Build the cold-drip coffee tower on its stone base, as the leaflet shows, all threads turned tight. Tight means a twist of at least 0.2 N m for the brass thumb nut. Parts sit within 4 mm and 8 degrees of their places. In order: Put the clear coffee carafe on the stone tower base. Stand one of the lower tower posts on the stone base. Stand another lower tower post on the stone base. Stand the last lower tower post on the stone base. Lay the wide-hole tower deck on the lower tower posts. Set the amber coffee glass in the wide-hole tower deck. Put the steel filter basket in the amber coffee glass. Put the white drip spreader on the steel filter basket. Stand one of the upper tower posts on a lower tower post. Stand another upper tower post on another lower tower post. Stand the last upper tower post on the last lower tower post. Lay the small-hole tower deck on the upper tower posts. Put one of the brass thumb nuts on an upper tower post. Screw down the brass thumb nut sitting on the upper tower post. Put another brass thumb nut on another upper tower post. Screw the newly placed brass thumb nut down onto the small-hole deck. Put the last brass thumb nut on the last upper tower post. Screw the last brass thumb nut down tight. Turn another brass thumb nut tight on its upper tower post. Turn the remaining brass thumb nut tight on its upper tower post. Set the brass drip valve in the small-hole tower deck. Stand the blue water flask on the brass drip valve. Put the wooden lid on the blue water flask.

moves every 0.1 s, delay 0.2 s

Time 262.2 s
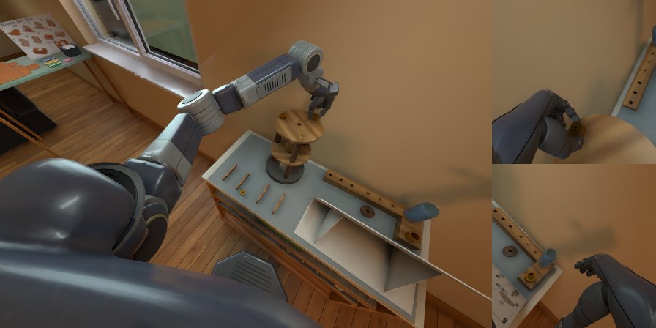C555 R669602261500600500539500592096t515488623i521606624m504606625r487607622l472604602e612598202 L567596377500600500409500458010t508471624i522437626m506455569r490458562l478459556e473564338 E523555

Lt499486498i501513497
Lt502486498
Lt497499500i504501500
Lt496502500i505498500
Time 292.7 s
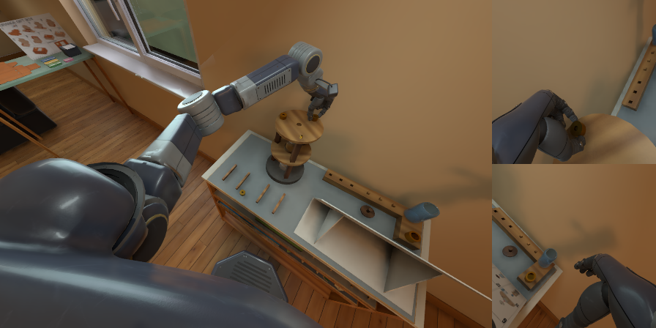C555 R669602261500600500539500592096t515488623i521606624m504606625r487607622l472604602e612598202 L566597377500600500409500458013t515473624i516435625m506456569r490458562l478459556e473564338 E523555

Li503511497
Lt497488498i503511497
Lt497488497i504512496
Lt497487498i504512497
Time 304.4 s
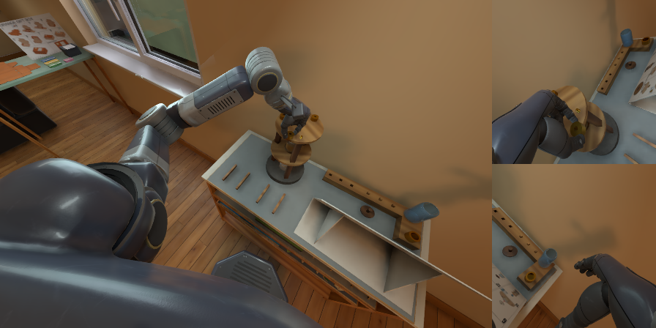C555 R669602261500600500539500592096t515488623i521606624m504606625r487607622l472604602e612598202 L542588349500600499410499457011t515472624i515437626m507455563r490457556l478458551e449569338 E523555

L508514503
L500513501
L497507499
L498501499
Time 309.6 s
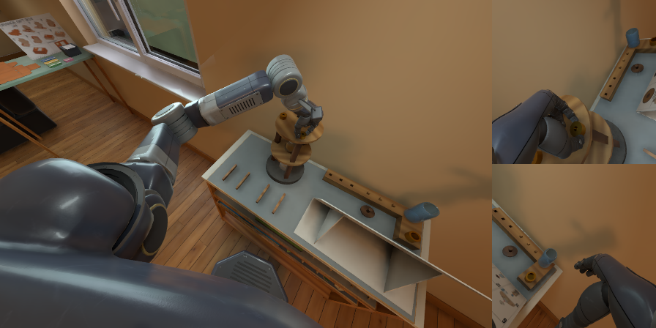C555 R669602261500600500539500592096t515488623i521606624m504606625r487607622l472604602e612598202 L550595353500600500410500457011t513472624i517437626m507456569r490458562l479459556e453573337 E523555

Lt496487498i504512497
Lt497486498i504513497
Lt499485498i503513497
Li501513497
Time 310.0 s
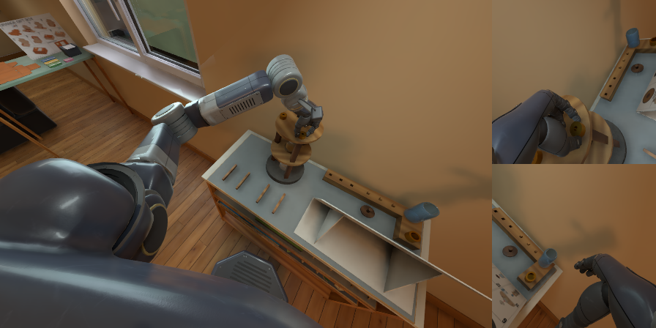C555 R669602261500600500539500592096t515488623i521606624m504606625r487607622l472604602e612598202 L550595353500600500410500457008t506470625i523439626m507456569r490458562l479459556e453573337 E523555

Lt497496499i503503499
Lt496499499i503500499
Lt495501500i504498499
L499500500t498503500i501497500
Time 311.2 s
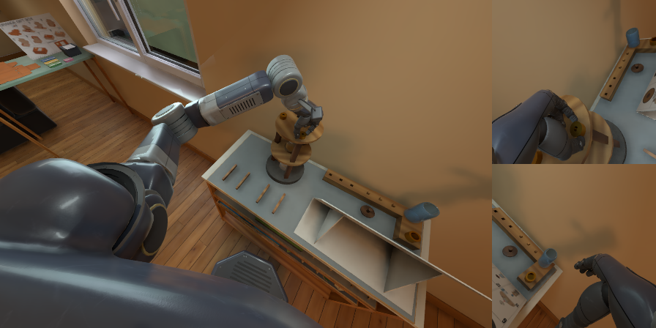C555 R669602261500600500539500592096t515488623i521606624m504606625r487607622l472604602e612598202 L550596353500600500410500457012t514473624i516436625m507456569r490458562l479459556e453573337 E523555

Lt498489498i502511497
Lt497488498i503511497
Lt497488498i505511497
Lt497486498i505512497
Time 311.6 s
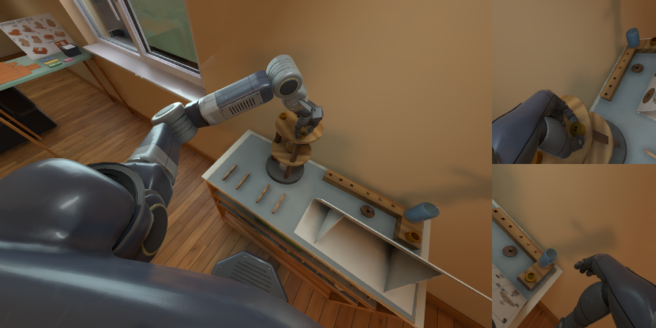C555 R669602261500600500539500592096t515488623i521606624m504606625r487607622l472604602e612598202 L550596353500600500410500457011t512472625i517437626m507456569r490458562l479459556e453573337 E523555

Lt497486498i505513497
Lt498485498
Lt499485498i501513497
Li499513496
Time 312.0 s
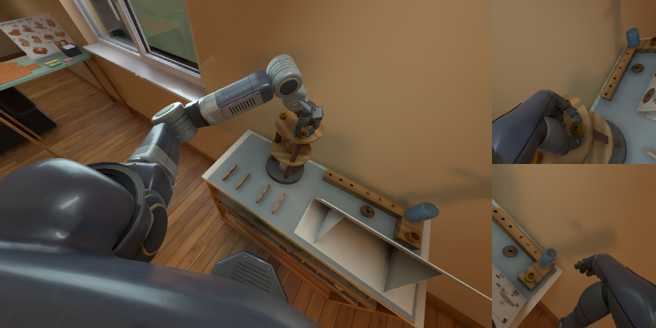C555 R669602261500600500539500592096t515488623i521606624m504606625r487607622l472604602e612598202 L550595353500600500410500457007t505470625i525439626m507456569r490458562l479459556e453573337 E523555

Lt496498499i503502499
Lt495501499i504499499
Lt497502500i503497500
Lt502505500i499494500
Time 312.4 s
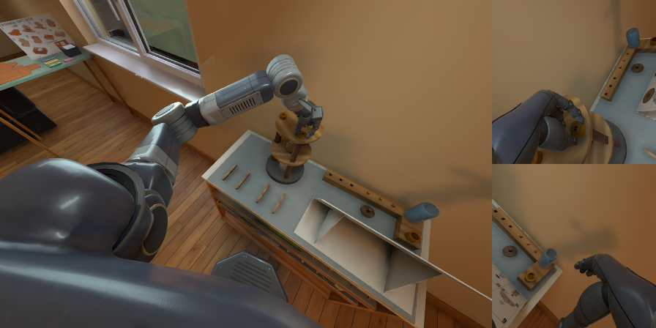C555 R669602261500600500539500592096t515488623i521606624m504606625r487607622l472604602e612598202 L550596353500600500410500457004t499467624i529442625m507456569r490458562l479459556e453573337 E523555

Lt509507500i492492500
Lt514507500i487493500
Lt513504500i487497500
Lt508499499i492502499
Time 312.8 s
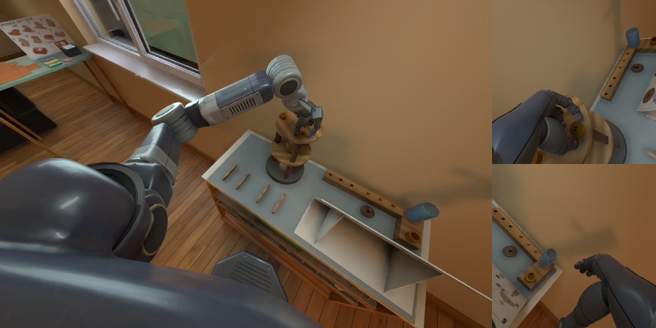C555 R669602261500600500539500592096t515488623i521606624m504606625r487607622l472604602e612598202 L550596353500600500410500457014t506473624i523434625m507456569r490458562l479459556e453573337 E523555

Lt504492499i497509499
Lt502488498i500512498
Lt500488498i502512498
Lt499489498
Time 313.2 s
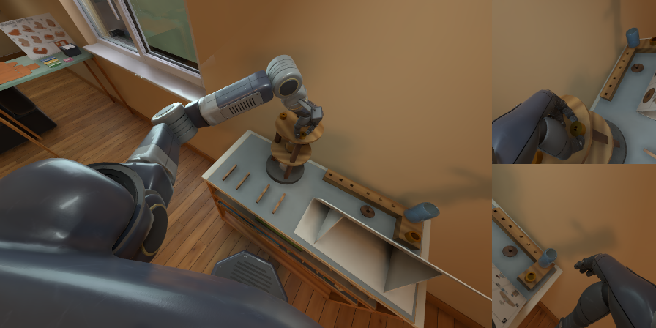C555 R669602261500600500539500592096t515488623i521606624m504606625r487607622l472604602e612598202 L550596353500600500410500457012t514473624i515436626m507456569r490458562l479459556e453573337 E523555

Lt498489498i503511497
Lt497488498i504512497
Lt497487498i505512497
Lt497486498i505513497
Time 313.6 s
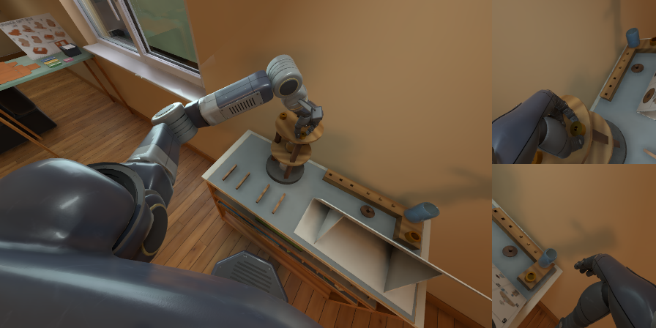C555 R669602261500600500539500592096t515488623i521606624m504606625r487607622l472604602e612598202 L550596353500600500410500457011t512472625i517436626m507456569r490458562l479459556e453573337 E523555

Lt497485497i503513496
Li502514496
Lt500485498
Lt497496500i503504500
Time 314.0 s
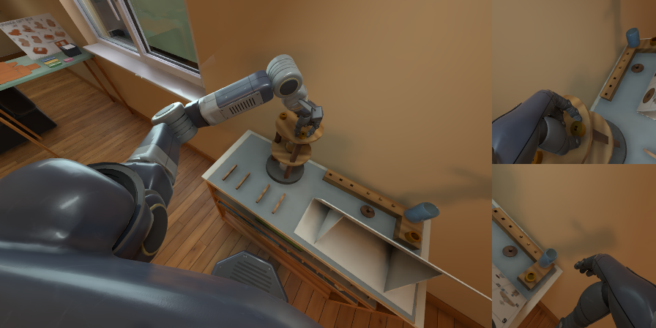C555 R669602261500600500539500592096t515488623i521606624m504606625r487607622l472604602e612598202 L550595353500600500410500457006t504469624i526439626m507456569r490458562l479459556e453573337 E523555

Lt496500500i504500500
Lt496501500i504498500
Lt499504500i500496500
Lt506506500i494493500
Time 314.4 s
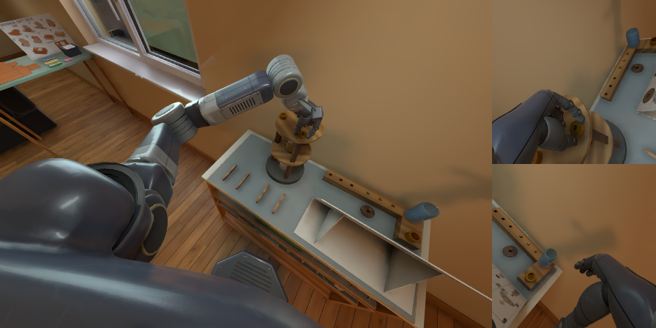C555 R669602261500600500539500592096t515488623i521606624m504606625r487607622l472604602e612598202 L550596353500600500410500457004t499468624i531441626m507456569r490458562l479459556e453573337 E523555

L498500499t513508500i488492500
Lt515506500i487494500
Lt510502499i490499499
Lt505494499i495506499
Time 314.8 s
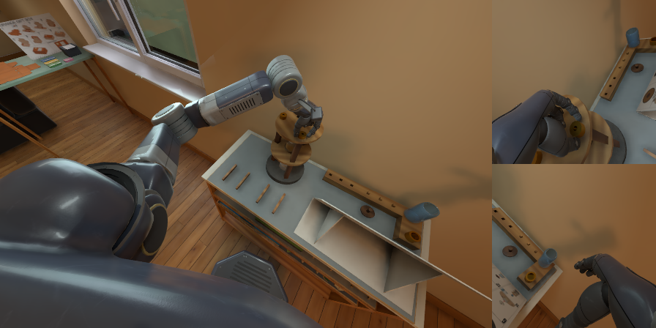C555 R669602261500600500539500592096t515488623i521606624m504606625r487607622l472604602e612598202 L550596353500600500410500457016t510475625i520433626m507456569r490458562l479459556e453573337 E523555

Lt502489498i499512498
Lt501487498i501513498
Lt498489498i502512497
Lt498489498i503512497
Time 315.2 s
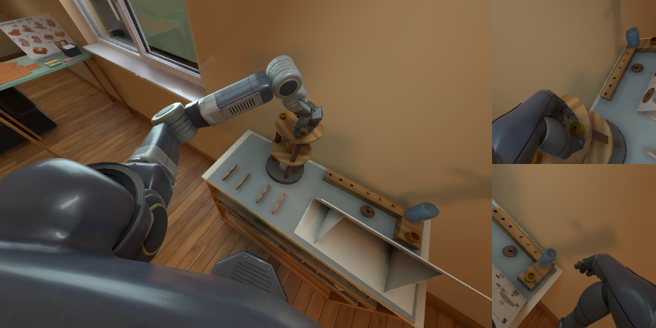C555 R669602261500600500539500592096t515488623i521606624m504606625r487607622l472604602e612598202 L550596353500600500410500457012t514473624i515436626m507456569r490458562l479459556e453573337 E523555

Lt497488498i504512497
Lt497487498i505512497
Lt497486497i505513496
Lt498485497i504513496
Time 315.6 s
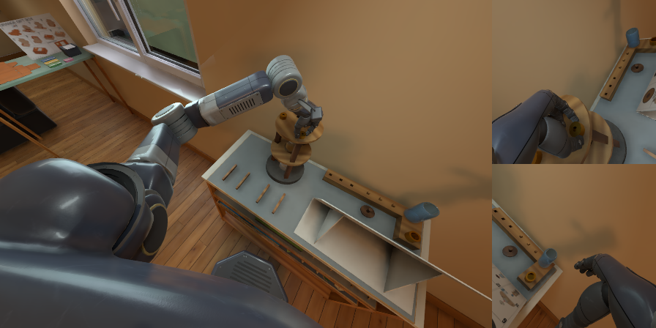C555 R669602261500600500539500592096t515488623i521606624m504606625r487607622l472604602e612598202 L550596353500600500410500457011t510472625i519437626m507456569r490458562l479459556e453573337 E523555

Lt498486498i502513497
Lt500486498i501513497
Li499512497
Lt496499500i503500500
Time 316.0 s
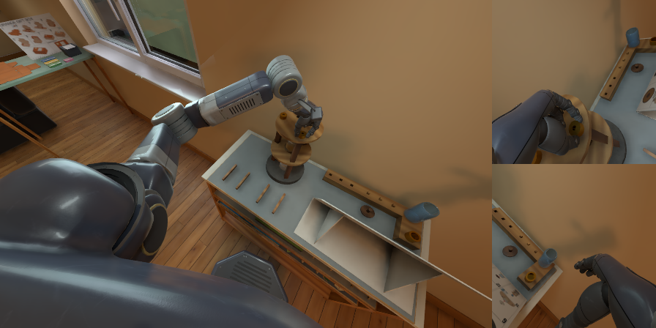C555 R669602261500600500539500592096t515488623i521606624m504606625r487607622l472604602e612598202 L550596353500600500410500457004t503467624i526442626m507456569r490458562l479459556e453573337 E523555

Lt495502500i504497500
Lt497504500i503495500
Lt503506500i498493500
Lt510508500i491492500
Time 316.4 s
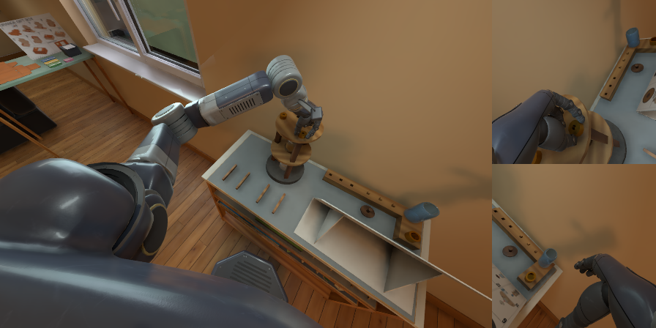C555 R669602261500600500539500592096t515488623i521606624m504606625r487607622l472604602e612598202 L550596353500600500410500457005t499468624i531441625m507456569r490458562l479459556e453573337 E523555

Lt514507500i486493500
Lt512503500i488497500
Lt507497499i493504499
Lt503491498i498510498
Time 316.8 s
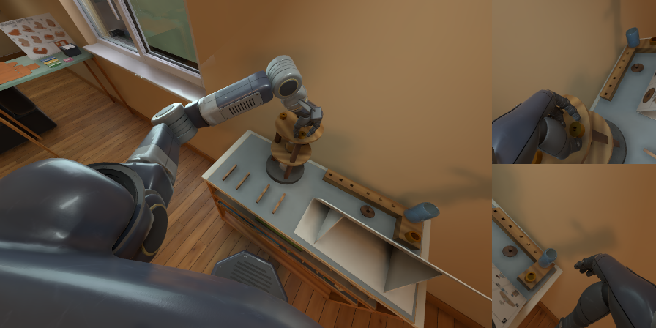C555 R669602261500600500539500592096t515488623i521606624m504606625r487607622l472604602e612598202 L550596353500600500410500457016t512475625i518432626m507456569r490458562l479459556e453573337 E523555

Lt502487498i501513498
Lt499489498i502512498
Lt498489498
Lt497489498i503511497
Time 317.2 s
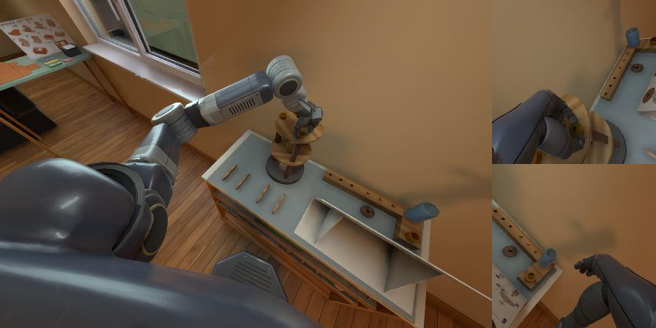C555 R669602261500600500539500592096t515488623i521606624m504606625r487607622l472604602e612598202 L550596353500600500410500457011t514472624i515436626m507456569r490458562l479459556e453573337 E523555

Lt497488498i504512497
Lt496487498i505512497
Lt497486498i505513497
Lt497486498
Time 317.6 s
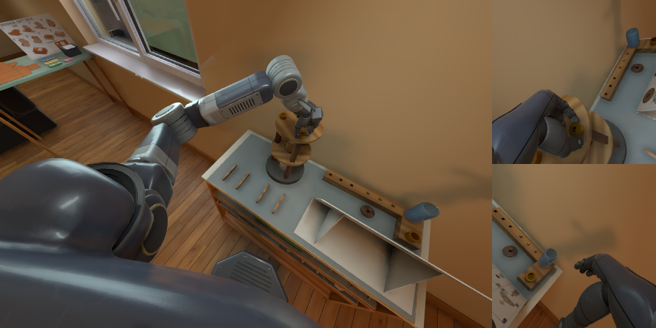C555 R669602261500600500539500592096t515488623i521606624m504606625r487607622l472604602e612598202 L550596353500600500410500457009t510471625i520438626m507456569r490458562l479459556e453573337 E523555

Lt499486498i501512497
Lt501487498i500512497
Lt497498500i504501500
Lt495501500i505498500
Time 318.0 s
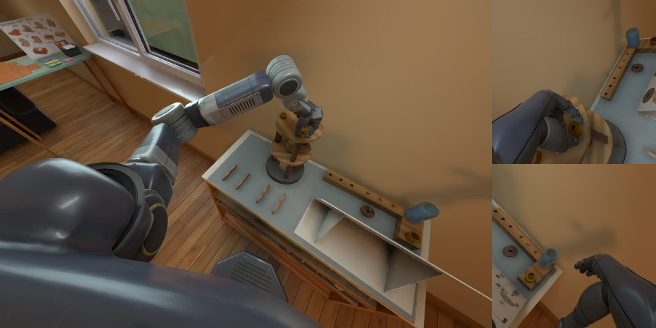C555 R669602261500600500539500592096t515488623i521606624m504606625r487607622l472604602e612598202 L550596353500600500410500457002t503466625i526443626m507456569r490458562l479459556e453573337 E523555

Lt495503500i504496500
Lt500505500i500494500
Lt507507500i493492500
Lt513508500i487492500
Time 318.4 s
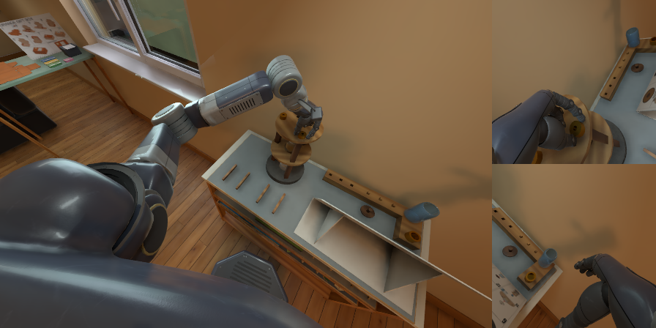C555 R669602261500600500539500592096t515488623i521606624m504606625r487607622l472604602e612598202 L550596353500600500410500457006t498469625i531440626m507456569r490458562l479459556e453573337 E523555

Lt514506500i487495500
Lt510500499i492501499
Lt505493498i497508498
Lt502488498i500512498
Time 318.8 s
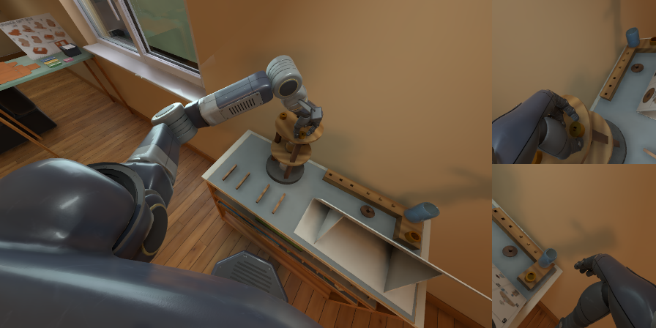C555 R669602261500600500539500592096t515488623i521606624m504606625r487607622l472604602e612598202 L550596353500600500410500457016t513475625i517433626m507456569r490458562l479459556e453573337 E523555

Lt499488498i501512498
Lt498489498
Lt498489498i503511497
Lt497488498i504511497
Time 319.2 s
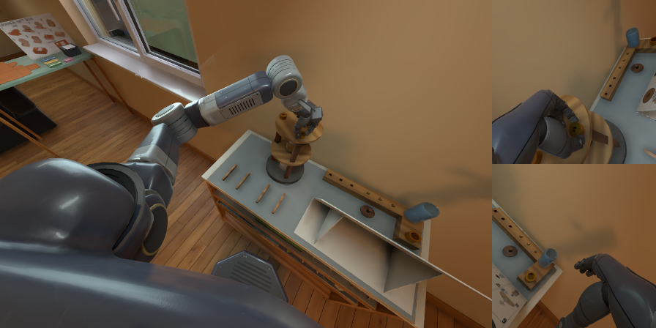C555 R669602261500600500539500592096t515488623i521606624m504606625r487607622l472604602e612598202 L550596353500600500410500457011t514472624i516436626m507456569r490458562l479459556e453573337 E523555

Lt496488498i504512497
Lt496487498i504512497
Lt497487498i503513497
Lt499486498i503513497
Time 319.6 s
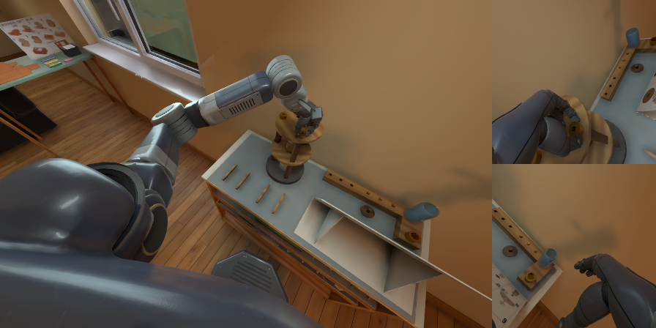C555 R669602261500600500539500592096t515488623i521606624m504606625r487607622l472604602e612598202 L550596353500600500410500457008t508470625i521438626m507456569r490458562l479459556e453573337 E523555

Lt500486498
Lt496497500i503501500
Lt495500500i503498500
Lt495502500i505497500
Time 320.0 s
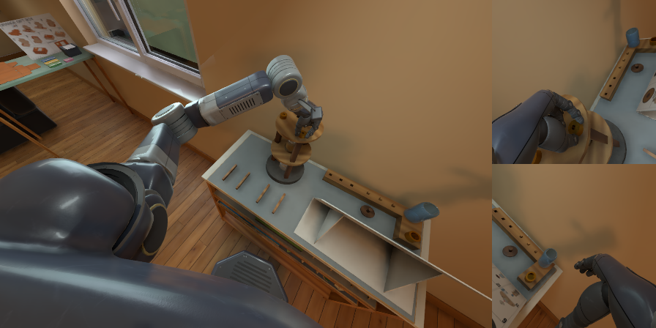C555 R669602261500600500539500592096t515488623i521606624m504606625r487607622l472604602e612598202 L550596353500600500410500457001t502466625i527443625m507456569r490458562l479459556e453573337 E523555

Lt498504500i502496500
Lt504507500i496493500
Lt511508500i489492500
Lt515507499i486493500
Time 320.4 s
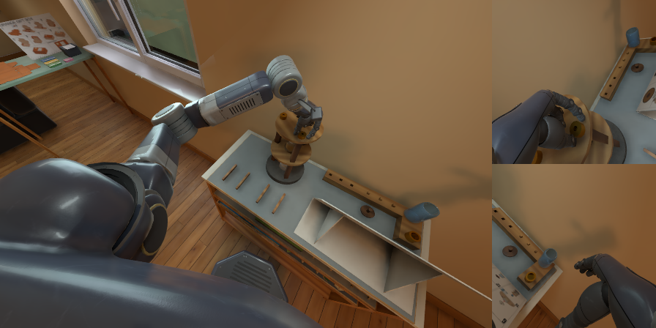C555 R669602261500600500539500592096t515488623i521606624m504606625r487607622l472604602e612598202 L550596353500600500410500457008t499470625i530439626m507456569r490458562l479459556e453573337 E523555

Lt512502499i490498500
Lt507496499i495505499
Lt503489498i499511498
Lt501487498i500513498
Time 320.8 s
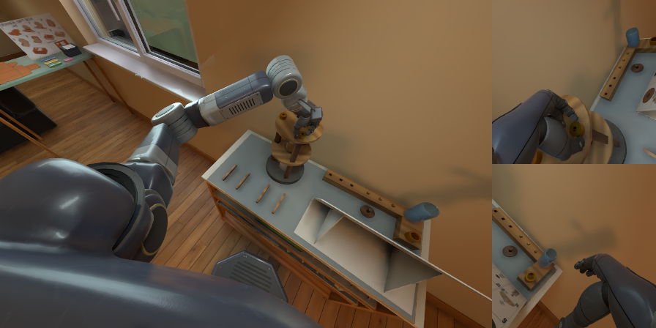C555 R669602261500600500539500592096t515488623i521606624m504606625r487607622l472604602e612598202 L550596353500600500410500457013t515473624i516435625m507456569r490458562l479459556e453573337 E523555

Lt498489498i501512498
Li503511497
Lt497489498i504511497
Lt497488498i505512497
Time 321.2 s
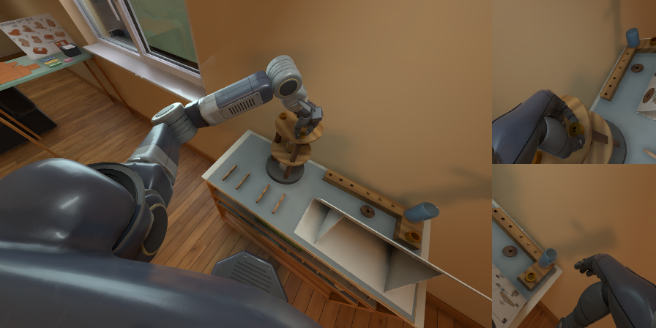C555 R669602261500600500539500592096t515488623i521606624m504606625r487607622l472604602e612598202 L550596353500600500410500457011t513472624i515437626m507456569r490458562l479459556e453573337 E523555

Lt496487498i504512497
Lt497486498i504512497
Lt498486498i503512497
Lt499486498i501512497
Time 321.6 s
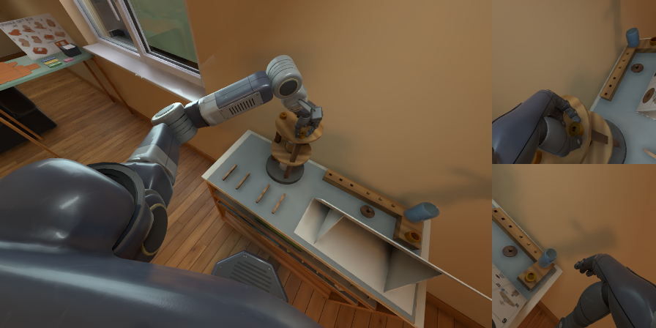C555 R669602261500600500539500592096t515488623i521606624m504606625r487607622l472604602e612598202 L550596353500600500410500457008t507470625i522439626m507456569r490458562l479459556e453573337 E523555

Lt501487498i500511497
Lt496499500i503500500
Lt495502500i505497500
Lt496503500i504496500
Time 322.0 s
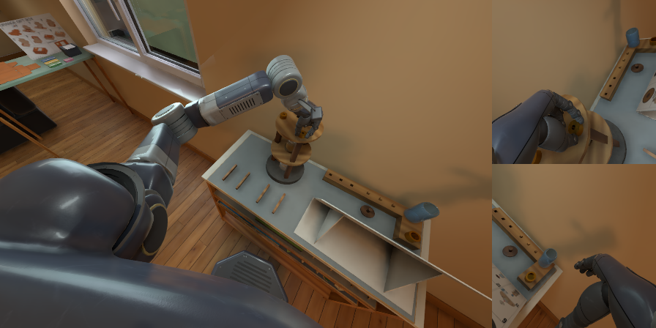C555 R669602261500600500539500592096t515488623i521606624m504606625r487607622l472604602e612598202 L550596353500600500410500457001t502465625i528444625m507456569r490458562l479459556e453573337 E523555

Lt501506500i499494500
L499500499t509508500i492492500
Lt514508500i487492500
Lt513504500i487496500
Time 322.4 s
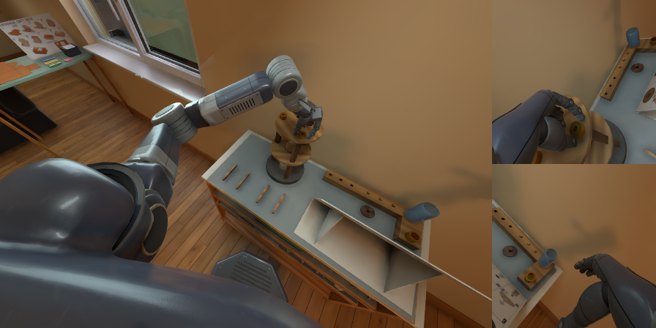C555 R669602261500600500539500592096t515488623i521606624m504606625r487607622l472604602e612598202 L550596353500600500410500457012t504473625i526435626m507456569r490458562l479459556e453573337 E523555

Lt508498499i492502499
Lt504491498i497509498
Lt502487498i501513498
Lt499488498i502512498
